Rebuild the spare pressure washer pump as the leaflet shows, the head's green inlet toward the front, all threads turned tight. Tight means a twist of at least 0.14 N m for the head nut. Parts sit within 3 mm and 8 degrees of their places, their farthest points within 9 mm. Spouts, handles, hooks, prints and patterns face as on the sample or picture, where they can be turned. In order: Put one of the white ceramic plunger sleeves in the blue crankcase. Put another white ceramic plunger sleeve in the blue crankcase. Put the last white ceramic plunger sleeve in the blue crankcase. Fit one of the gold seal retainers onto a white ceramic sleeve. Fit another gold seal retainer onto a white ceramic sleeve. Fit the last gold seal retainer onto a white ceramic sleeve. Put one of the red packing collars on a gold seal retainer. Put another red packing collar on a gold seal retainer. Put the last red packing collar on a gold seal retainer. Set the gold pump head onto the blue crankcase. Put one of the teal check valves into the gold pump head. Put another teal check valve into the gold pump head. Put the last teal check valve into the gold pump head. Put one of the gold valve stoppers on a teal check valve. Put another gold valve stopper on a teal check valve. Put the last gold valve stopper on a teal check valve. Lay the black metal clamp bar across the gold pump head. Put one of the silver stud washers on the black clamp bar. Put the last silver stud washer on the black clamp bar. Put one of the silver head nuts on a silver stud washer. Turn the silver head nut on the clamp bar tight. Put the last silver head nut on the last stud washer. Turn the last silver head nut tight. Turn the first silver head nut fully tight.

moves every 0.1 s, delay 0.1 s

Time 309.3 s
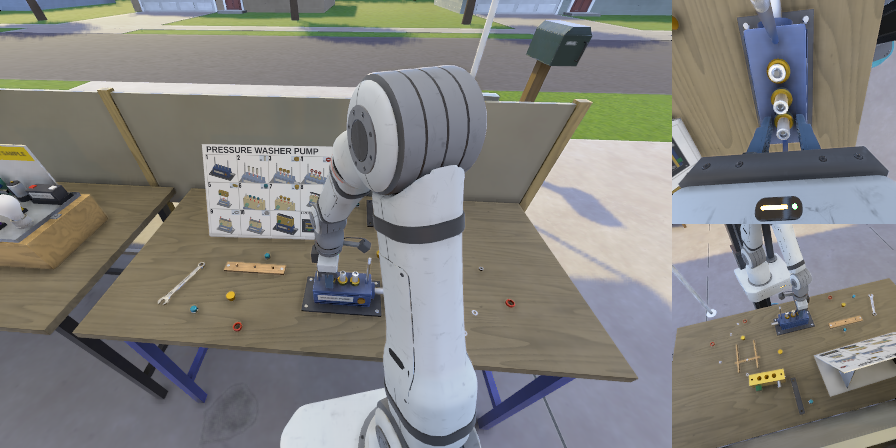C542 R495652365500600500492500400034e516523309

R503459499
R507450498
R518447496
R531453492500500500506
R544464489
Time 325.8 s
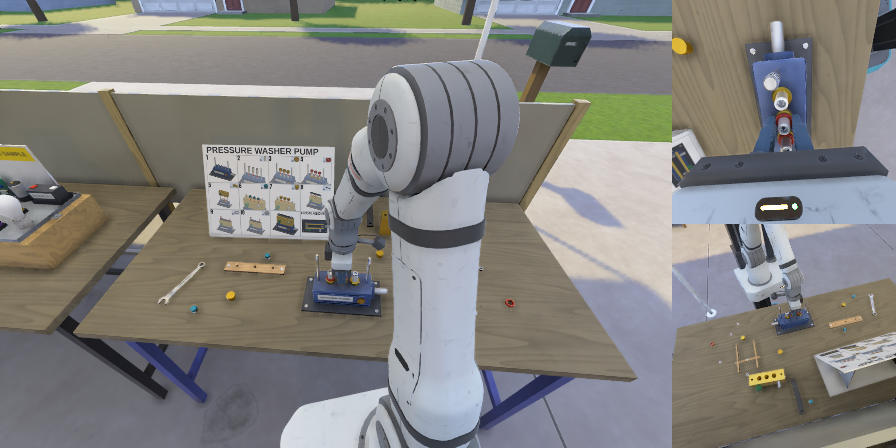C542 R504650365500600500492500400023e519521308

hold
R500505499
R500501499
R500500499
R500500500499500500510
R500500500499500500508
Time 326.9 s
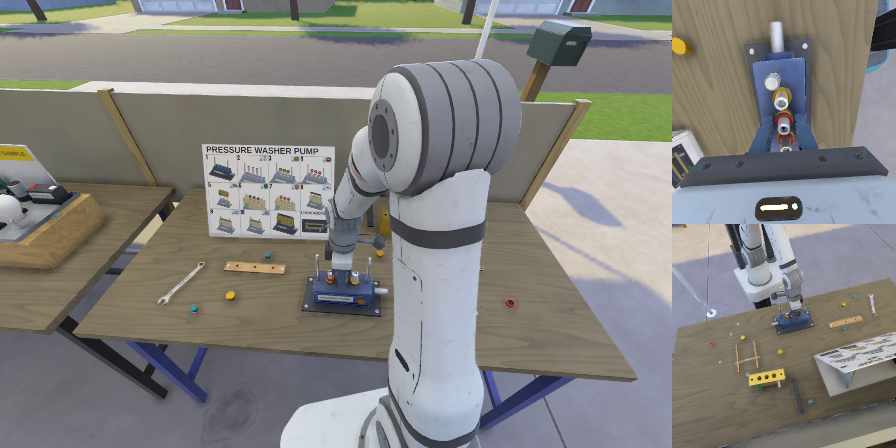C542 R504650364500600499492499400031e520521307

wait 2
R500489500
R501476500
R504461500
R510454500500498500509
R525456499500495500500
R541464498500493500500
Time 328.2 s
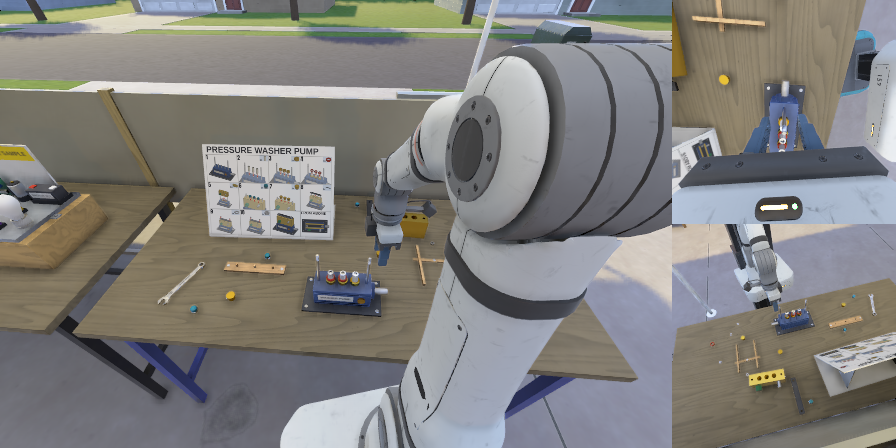C542 R533627363499600500510500401040e531515287

R561512497500488499500
R561514497500489499500
R561516497500489499500
R560518497500489499500
R560520497499489499500
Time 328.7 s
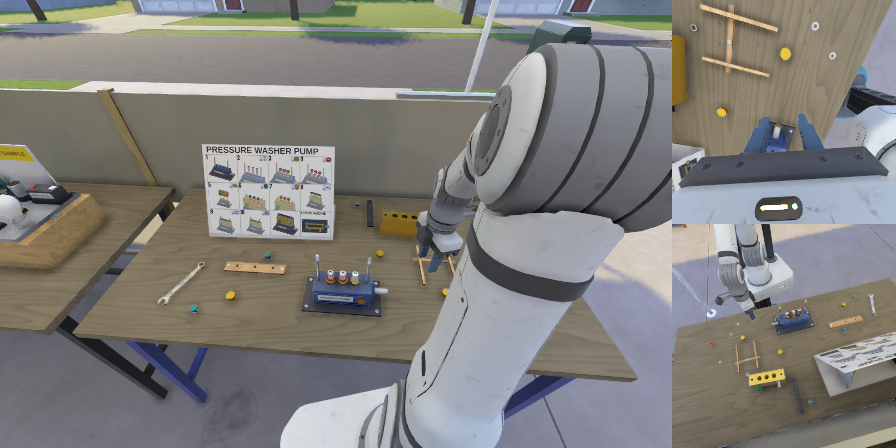C542 R563632361499600500529500404040e539517294

R559522497500489499500
R558523497500489499500
R558525496500489499500
R558526497500489499500
R557528497500490499500
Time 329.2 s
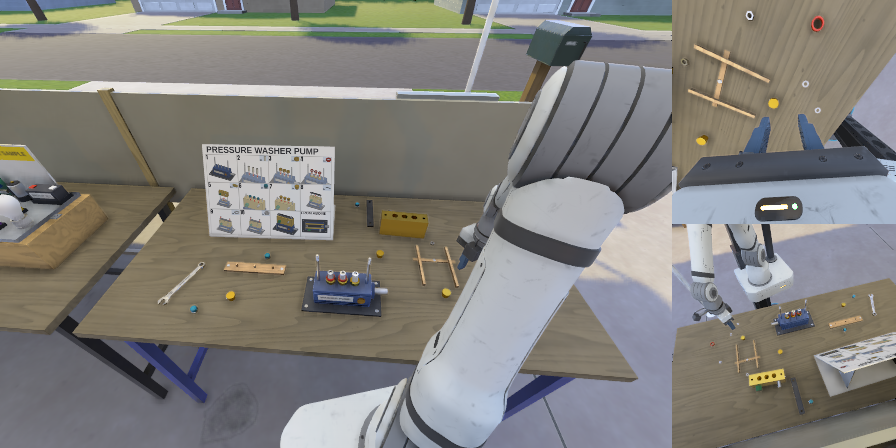C542 R592643359500600500546500411040e554523305

R555529497500490499500
R554531497500490500500
R552533498500490500500
R545535498500492499500
R535535498500494499500
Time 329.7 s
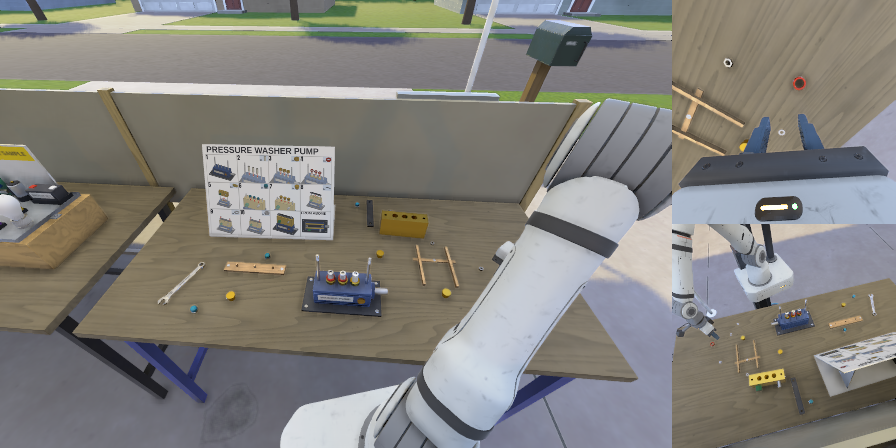C542 R618657358499600500561500421040e573535313

R520530499500496499500
R508522500
R501512500
hold
hold
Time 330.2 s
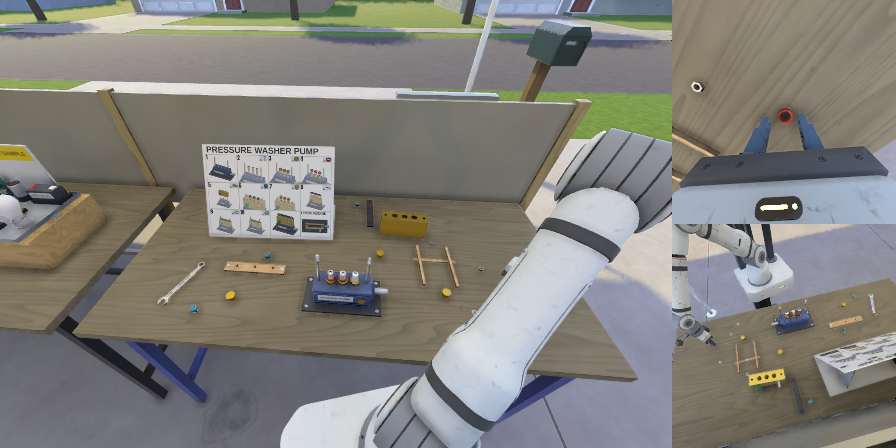C542 R626669357500600500564500423040e580541317

hold
R501506500
R502511499500500500460
R502510499
R501504500
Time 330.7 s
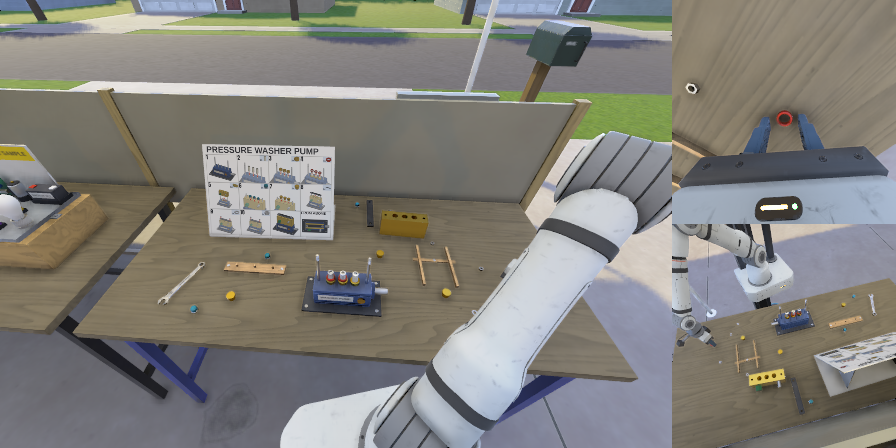C542 R626671357500600500564500423036e582542318

hold
hold
hold
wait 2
R498491500500499500500
R494481500500496500500
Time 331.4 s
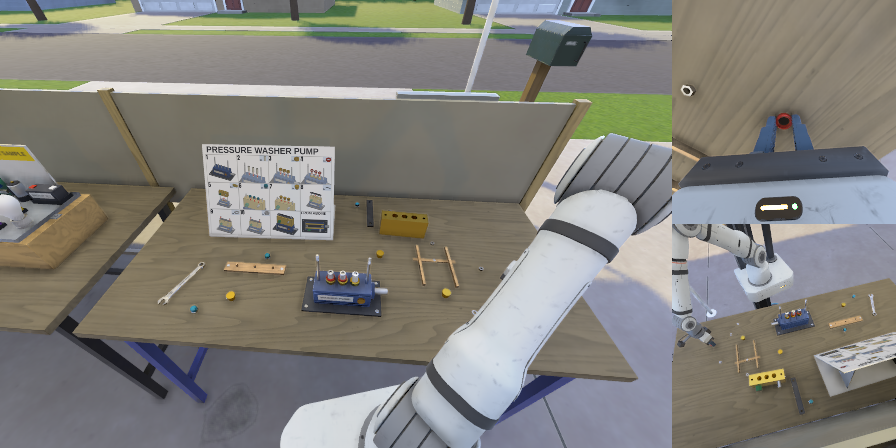C542 R626672357500600500564500423022e581542318

R481469501500489500500
R467465502500481500500
R456464503500474500500
R451467503500471500500
R449469503500470501500
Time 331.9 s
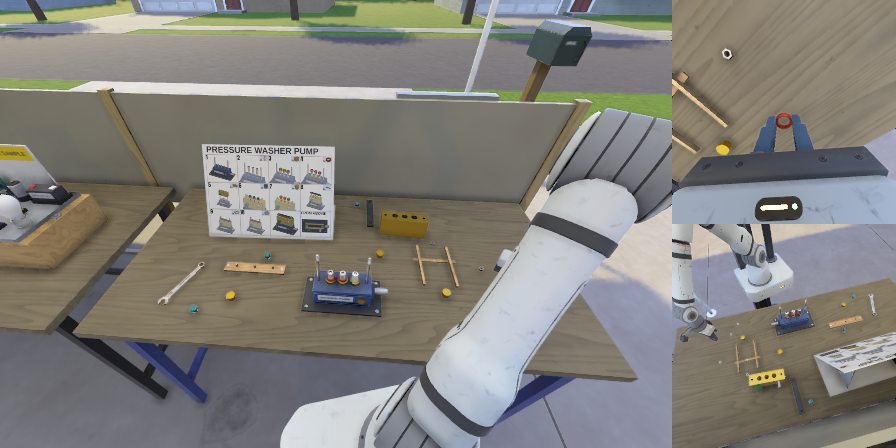C542 R613656358501600500583499445022e566530311

R448471503499469501500
R447472503499468501500
R446474503500468501500
R446474503500468501500
R446475503500468500500
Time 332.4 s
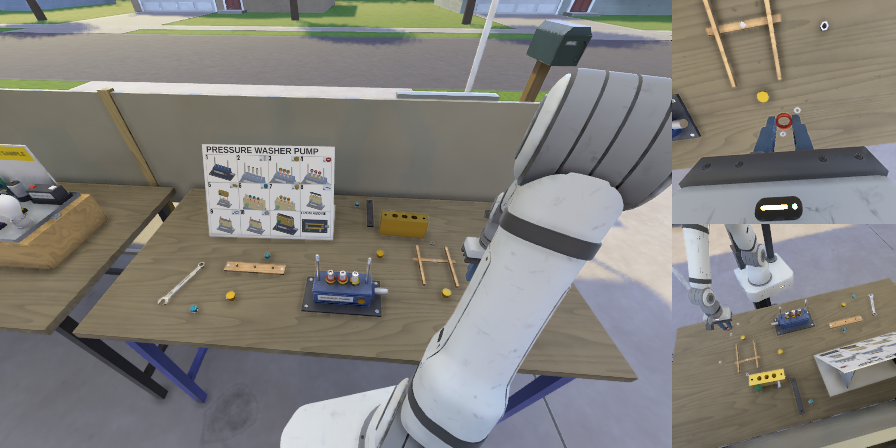C542 R586642360500600500600500496022e548520301

R445476503500468500500
R445477503500468501500
R445477503500467501500
R444479503500467501500
R443480504500467501500
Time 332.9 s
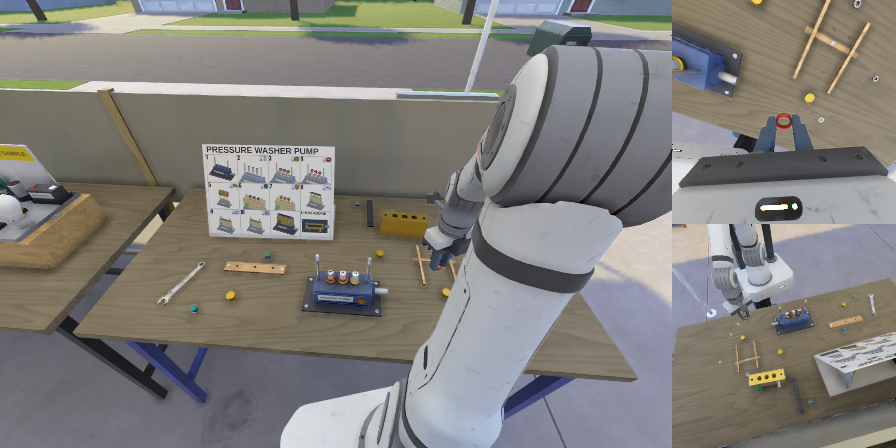C542 R559631361501600500587499550022e535516290

R443481504500466501500
R443482504500466501500
R442483504500466501500
R442486504500466501500
R443490504500467501500
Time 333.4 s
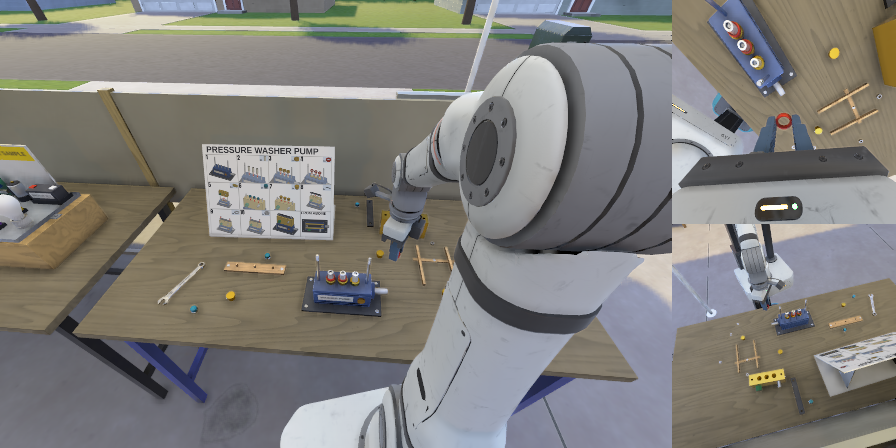C542 R530622362501600500545499589022e529515283

R452498504500472501500
R463507503500479501500
R480521502500488501500
R492532501500495500500
R499541500
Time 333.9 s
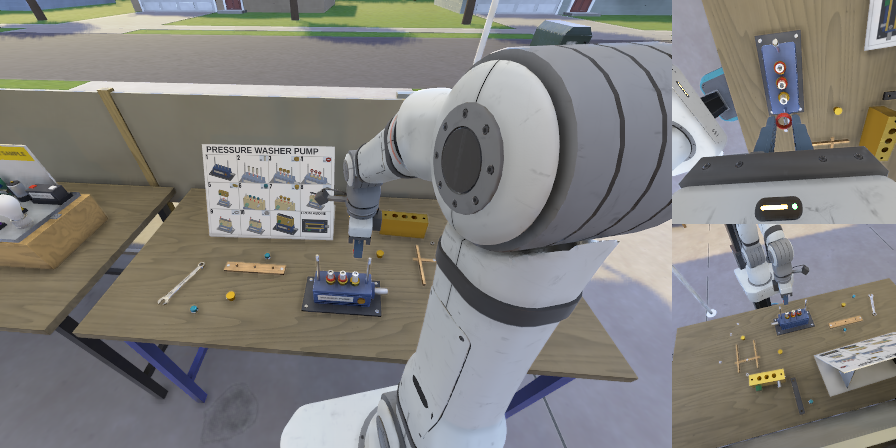C542 R512625363500600500509500600022e526516289

R500542500
R500535500
R500524500
R500511500
R500504500
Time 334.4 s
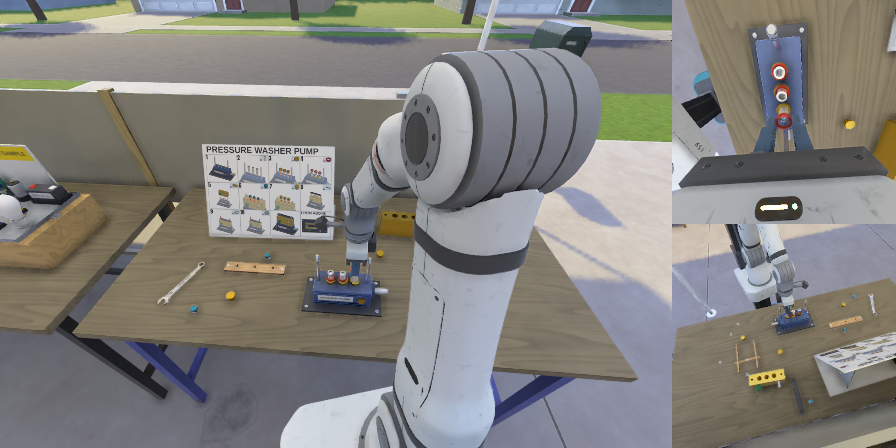C542 R512642364500600500509500600022e524518299

hold
hold
R501500500
R502500499
R502503499
R501505500
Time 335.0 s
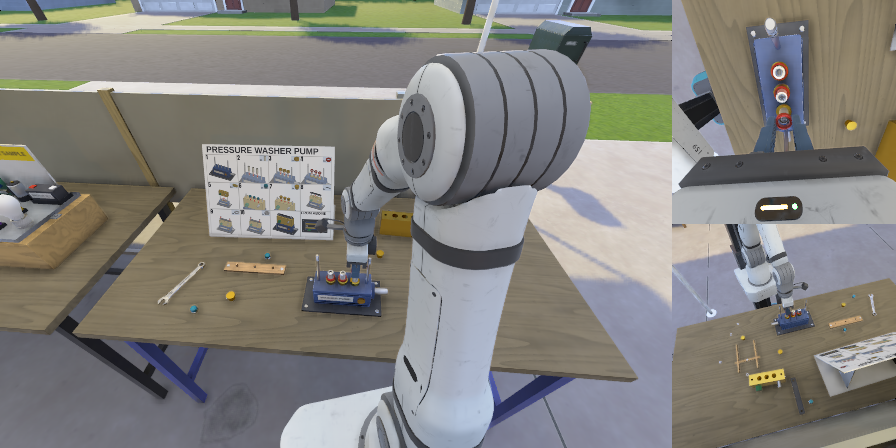C542 R513642363500600500509500600022e524518299

R500508500
R500510500
R500512500
R500514500
R500515500
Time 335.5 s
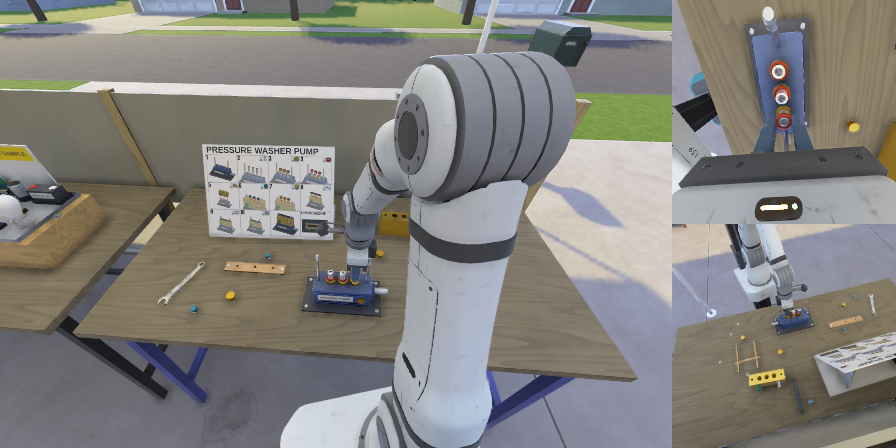C542 R513646364500600500509500600022e524519303

R500515499
R500516499
R500514499
R500511499
hold
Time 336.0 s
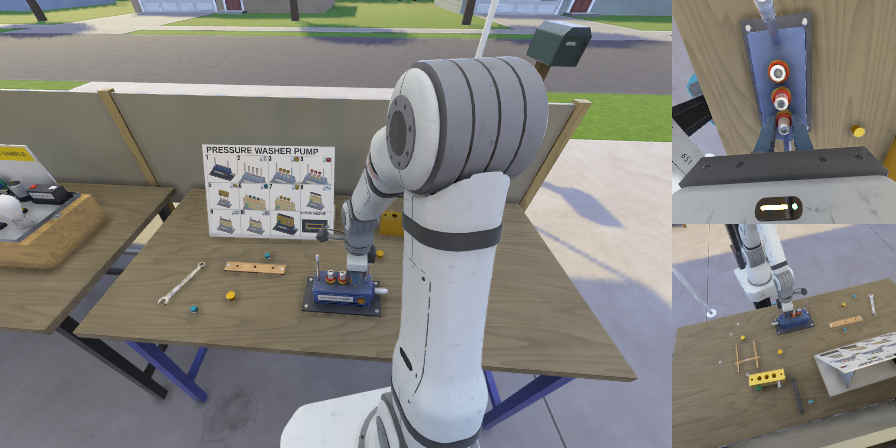C542 R512650364500600501509499600022e523520306

hold
R500506500
R500501500
R500500499
R500500499500500500510
R500500499500500500509
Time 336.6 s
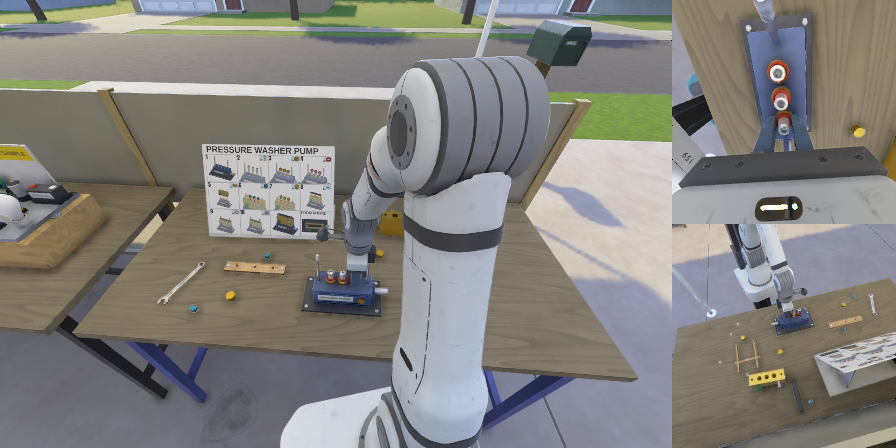C542 R513650364500600501509499600023e523520305

hold
hold
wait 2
R500490501
R500478501
R500462500
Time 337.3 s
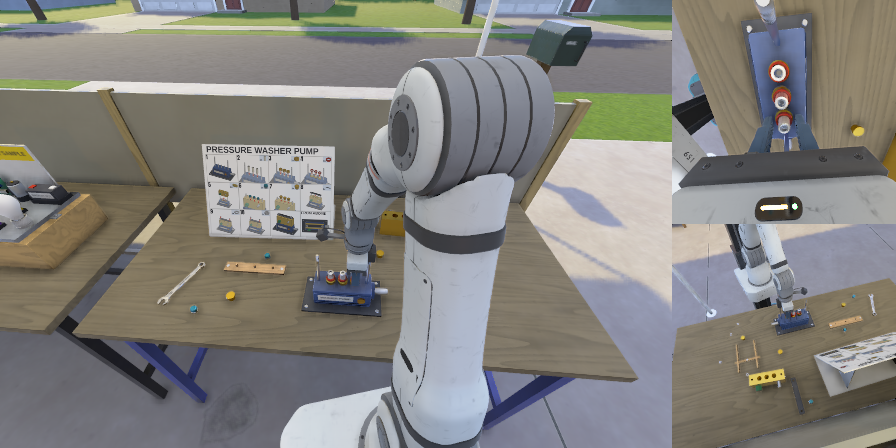C542 R513646364500600501509499600031e524519302

R501453500
R503452506
R508458512499500500540
R517470526499501500540
R525480537500501500540
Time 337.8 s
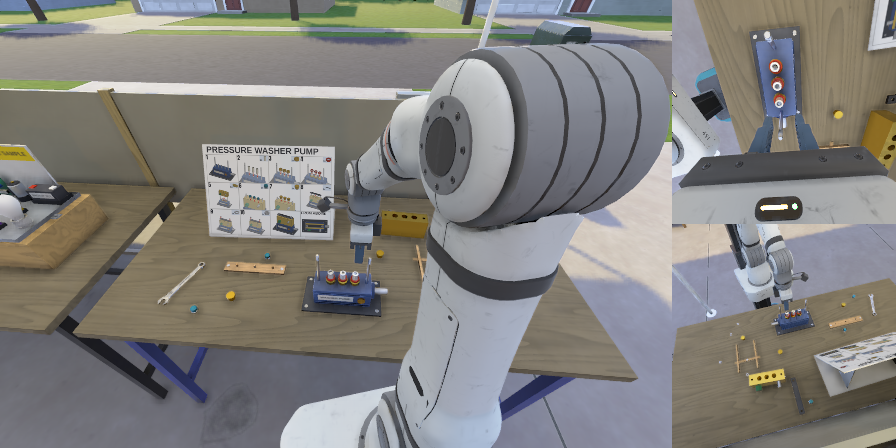C542 R516625368500600500509500600032e527516292

R531491545500501500540
R532498547500501500534
R533504548500502500500
R532508548
R532511547
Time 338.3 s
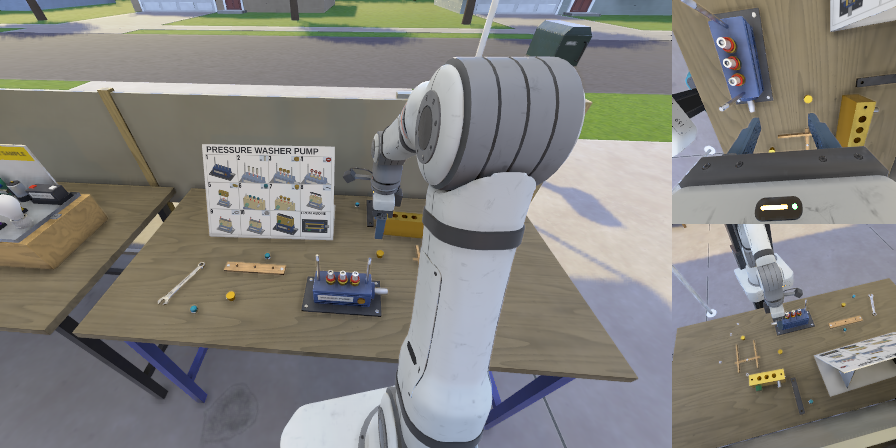C542 R532624391499600500512500599075e530522310

R532514547500501499500
R532517547
R531519546501502500500
R530520545
R530522544501502500500
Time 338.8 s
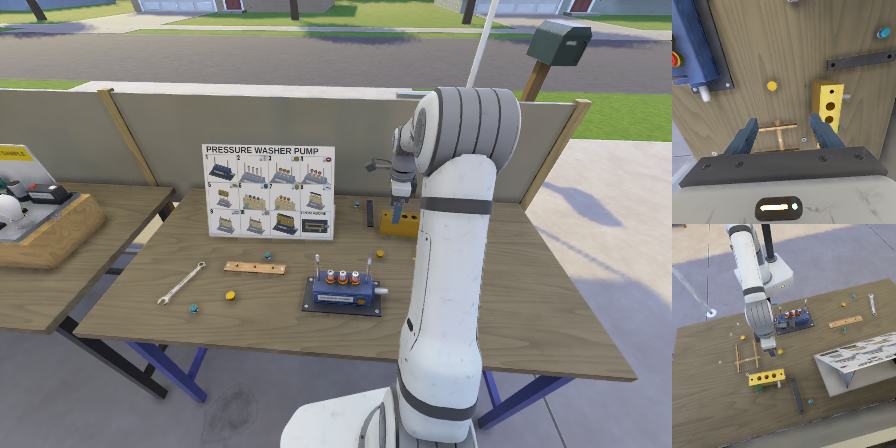C542 R547632414499600500514500599075e537534331

R530526543
R528530540
R523531533
R516531525501501499500
R509526514
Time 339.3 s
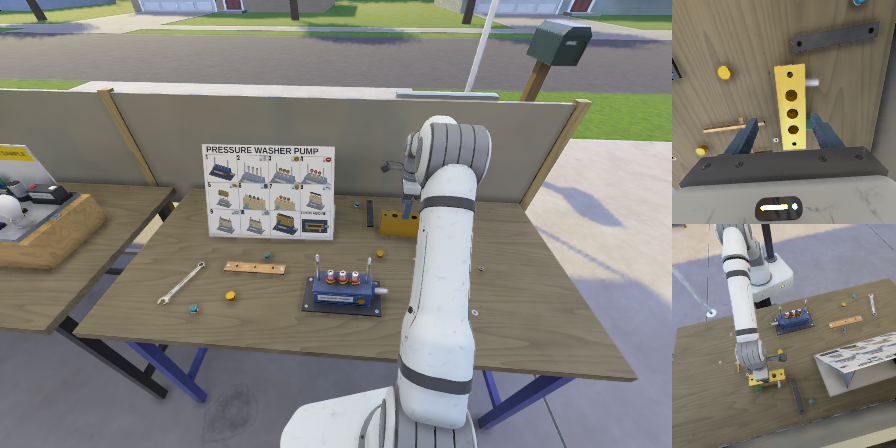C542 R560646432500600500515500599075e544552348

R503520505
R501510501
R499504500500500500500
hold
hold
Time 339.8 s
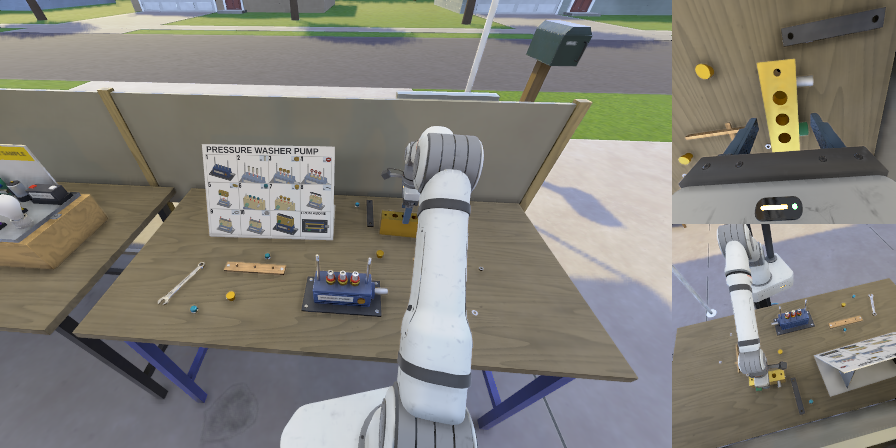C542 R561652434500600500516500599075e545555351

hold
R500506499
R500511499
R500514499
R500512499
R500511499
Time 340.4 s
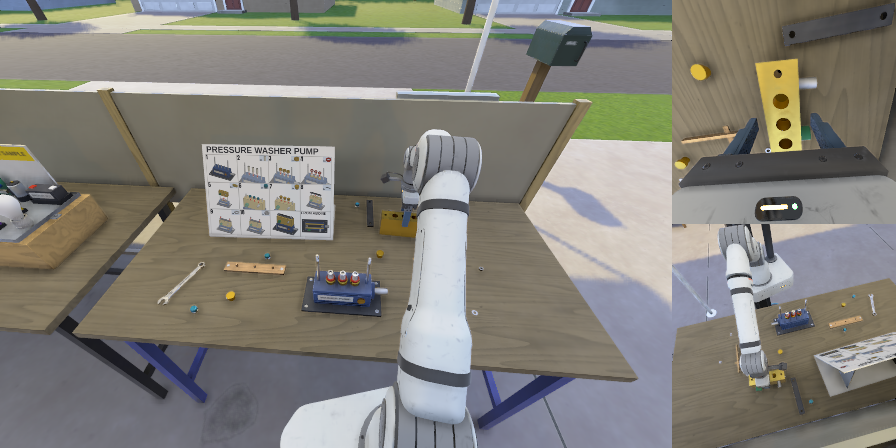C542 R561656433500600500516500599075e545557352

R500510499500499500460
R500507500500499500460
R500503500500500500460
R500501500500500500460
R500500500500500500460
